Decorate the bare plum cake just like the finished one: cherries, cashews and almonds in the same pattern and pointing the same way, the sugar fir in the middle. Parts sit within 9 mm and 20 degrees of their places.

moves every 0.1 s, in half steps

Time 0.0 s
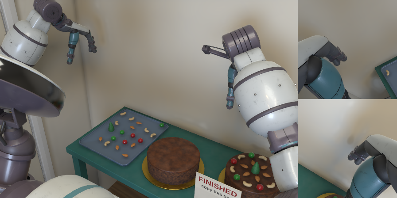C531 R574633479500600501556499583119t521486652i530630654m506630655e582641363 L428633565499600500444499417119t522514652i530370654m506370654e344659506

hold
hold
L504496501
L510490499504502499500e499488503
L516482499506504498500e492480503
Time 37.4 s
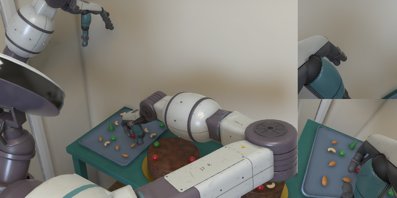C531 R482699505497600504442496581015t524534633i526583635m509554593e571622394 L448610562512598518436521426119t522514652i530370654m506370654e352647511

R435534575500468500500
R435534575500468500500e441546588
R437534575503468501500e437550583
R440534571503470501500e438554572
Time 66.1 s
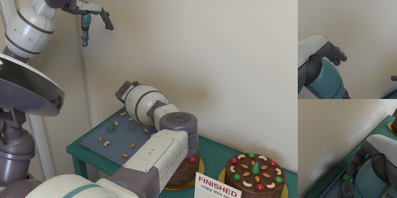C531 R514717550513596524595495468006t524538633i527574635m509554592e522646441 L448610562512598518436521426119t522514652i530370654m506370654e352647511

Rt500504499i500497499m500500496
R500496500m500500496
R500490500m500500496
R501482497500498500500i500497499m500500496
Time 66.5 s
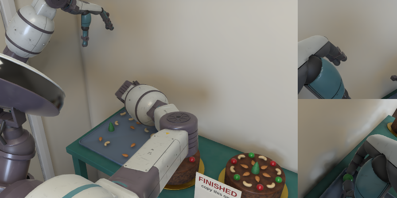C531 R514716550513596524595495468005t524539633i527574635m509554587e522646441 L448610562512598518436521426119t522514652i530370654m506370654e352647511

R504474492500496500500i501496499m500500496
R514464472500490500500t501503499e549470477
R526458451500482500500m500501497
R535456431498478501500
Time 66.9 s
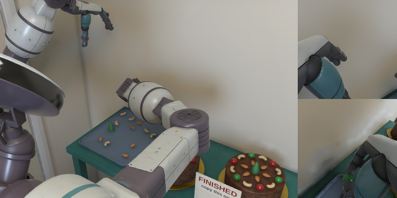C531 R516709544512596525597495476004t524539633i527573635m509555582e532641436 L448610562513598517436521426119t522514652i530370654m506370654e352647511

R540454421498474501500e604462422
R542456414498472501500e602460414
R544458413499474503500e599462405
R544462411499474503500e592468399
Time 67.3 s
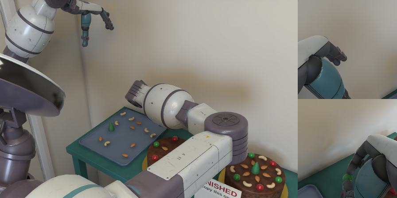C531 R524700529508596527600494492005t525539633i527573635m509555581e554633418 L448610562512598518436521426119t522514652i530370654m506370654e352647511

R544464411498472501500e585470395
R545466410498472501500e578472389
R545470410498474501500e569476387
R545480409498474501500e566482378
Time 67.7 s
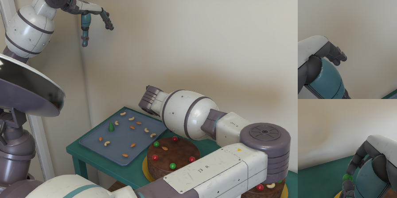C531 R534692507502596528599494515005t525539633i527573635m509555581e571627395 L448610562513598518436521426119t522514652i530370654m506370654e352647511

R544492411499474503500e557490377
R535512429499478503500e543502397
R524524454498482501500
R512524479498490501500
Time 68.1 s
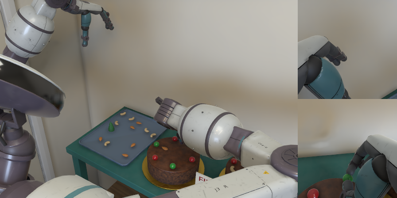C531 R541693492497596527595495531005t525539633i527573635m509555581e580627374 L448610561512598518436522426119t522514652i530370654m506370654e352647511

hold
hold
hold
hold
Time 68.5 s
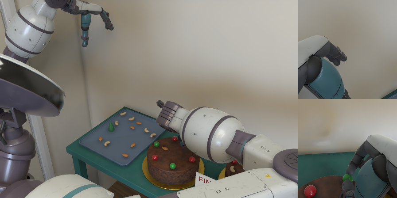C531 R542695492496596527594495533005t525539633i527573635m509555581e580627373 L448610562512598518436521426119t522514652i530370654m506370654e352647511

hold
hold
R502500499
hold
hold
